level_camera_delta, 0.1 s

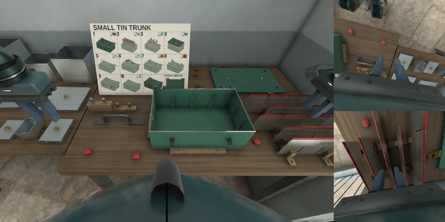R 472 361 329, 0 100 0, 0 0 100, 27. L -307 295 246, 0 100 0, -100 0 0, 30. Base. Head 0 48. Camera 1285, 0 74 67, 100 0 0

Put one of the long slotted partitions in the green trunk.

R500503500500500500500 L500500500 B500500500 E500500
